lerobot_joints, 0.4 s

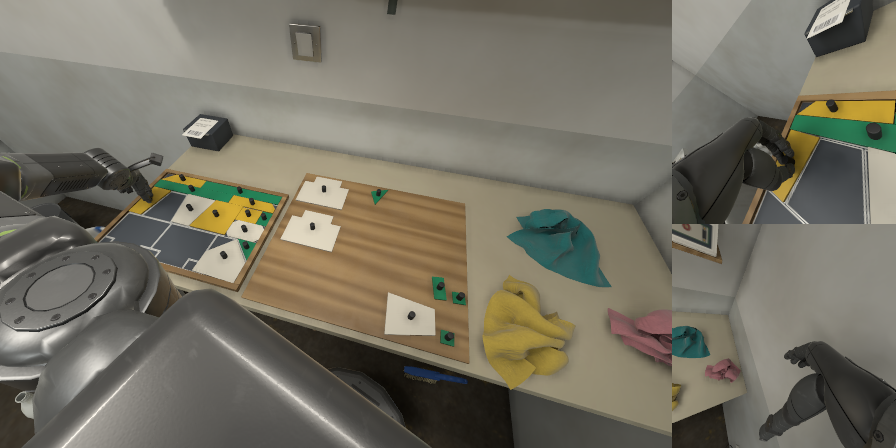R joints 159 58 -103 76 -95 115 -145, 347 -462 624, 0 0 -100, 87 -50 0, 96, tips 15 -12 123, 21 106 124, 4 106 125, -13 107 122, -28 104 102. L joints 81 100 -122 67 63 -26 65, 201 822 30, -2 6 -100, -40 -92 -4, 5, tips 15 -36 124, 24 -57 125, 6 -55 126, -10 -43 56, -22 -42 51. Torso joints 368. Base. Head 33 52. Camera 53 43 603, 51 33 -79, 55 -84 0
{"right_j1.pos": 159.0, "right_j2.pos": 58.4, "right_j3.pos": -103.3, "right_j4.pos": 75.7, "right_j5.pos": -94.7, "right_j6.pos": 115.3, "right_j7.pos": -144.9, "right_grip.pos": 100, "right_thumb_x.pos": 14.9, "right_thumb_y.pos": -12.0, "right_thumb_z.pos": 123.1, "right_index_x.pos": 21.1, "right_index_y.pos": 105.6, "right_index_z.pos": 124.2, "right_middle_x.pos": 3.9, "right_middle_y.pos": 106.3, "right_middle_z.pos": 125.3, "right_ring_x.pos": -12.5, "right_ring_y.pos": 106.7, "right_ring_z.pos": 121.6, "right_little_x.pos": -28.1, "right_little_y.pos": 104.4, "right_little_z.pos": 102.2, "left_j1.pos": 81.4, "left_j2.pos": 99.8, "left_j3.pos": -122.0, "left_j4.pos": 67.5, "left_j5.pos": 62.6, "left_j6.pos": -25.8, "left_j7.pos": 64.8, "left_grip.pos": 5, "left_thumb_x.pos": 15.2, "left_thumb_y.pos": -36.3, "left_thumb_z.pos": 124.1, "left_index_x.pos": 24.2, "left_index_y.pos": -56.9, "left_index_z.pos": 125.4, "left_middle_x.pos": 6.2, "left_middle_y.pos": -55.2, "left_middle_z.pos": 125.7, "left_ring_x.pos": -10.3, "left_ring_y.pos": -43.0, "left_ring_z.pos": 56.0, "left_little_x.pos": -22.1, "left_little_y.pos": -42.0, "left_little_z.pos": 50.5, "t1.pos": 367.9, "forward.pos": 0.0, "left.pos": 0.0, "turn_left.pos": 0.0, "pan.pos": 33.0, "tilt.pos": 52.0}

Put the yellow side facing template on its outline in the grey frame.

{"right_j1.pos": 159.0, "right_j2.pos": 58.4, "right_j3.pos": -103.3, "right_j4.pos": 75.7, "right_j5.pos": -94.7, "right_j6.pos": 115.3, "right_j7.pos": -144.8, "right_grip.pos": 100, "right_thumb_x.pos": 14.9, "right_thumb_y.pos": -12.0, "right_thumb_z.pos": 123.1, "right_index_x.pos": 21.1, "right_index_y.pos": 105.6, "right_index_z.pos": 124.2, "right_middle_x.pos": 3.9, "right_middle_y.pos": 106.3, "right_middle_z.pos": 125.3, "right_ring_x.pos": -12.6, "right_ring_y.pos": 106.7, "right_ring_z.pos": 121.6, "right_little_x.pos": -28.2, "right_little_y.pos": 104.3, "right_little_z.pos": 102.2, "left_j1.pos": 81.2, "left_j2.pos": 99.3, "left_j3.pos": -122.4, "left_j4.pos": 66.6, "left_j5.pos": 63.4, "left_j6.pos": -25.2, "left_j7.pos": 64.4, "left_grip.pos": 0, "left_thumb_x.pos": 15.3, "left_thumb_y.pos": -37.2, "left_thumb_z.pos": 123.6, "left_index_x.pos": 24.2, "left_index_y.pos": -56.5, "left_index_z.pos": 124.9, "left_middle_x.pos": 6.3, "left_middle_y.pos": -54.6, "left_middle_z.pos": 125.2, "left_ring_x.pos": -10.7, "left_ring_y.pos": -42.5, "left_ring_z.pos": 55.8, "left_little_x.pos": -21.7, "left_little_y.pos": -42.0, "left_little_z.pos": 50.4, "t1.pos": 367.9, "forward.pos": -0.1, "left.pos": -0.2, "turn_left.pos": 0.0, "pan.pos": 33.0, "tilt.pos": 52.0}
